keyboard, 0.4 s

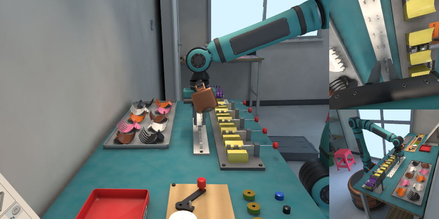R 110 319 874, -1 100 0, 99 1 -10, 20. Camera 365, -2 29 96, 100 5 0

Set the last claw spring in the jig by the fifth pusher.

> d1 f2
